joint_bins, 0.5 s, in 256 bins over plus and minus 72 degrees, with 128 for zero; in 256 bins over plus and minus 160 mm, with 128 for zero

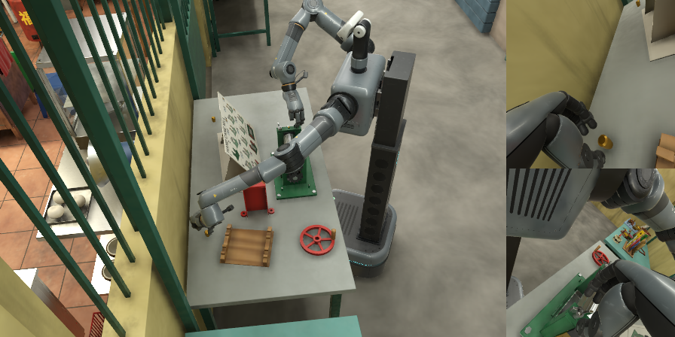R joints 115 43 -103 116 -30 39 113, 273 122 239, 1 0 -100, -60 80 0, 34, tips 16 22 124, 26 73 125, 6 72 124, -13 40 65. L joints 44 89 -73 49 153 -53 -75, 478 683 60, 1 1 -100, -93 36 -1, 34, tips 17 -21 123, 26 -72 125, 6 -72 125, -13 -40 66. Torso joints 643. Base. Camera -245 1540 1547, 33 -60 -73, -92 -39 -9

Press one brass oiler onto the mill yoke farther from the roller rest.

121 118 136 114 129 153 101 91 128 128 128 128 128 128 128 128 128 128 128 128 128 128 128 127 128 128 128 91 128 128 128 128 128 128 128 128 128 128 128 128 128 128 128 128
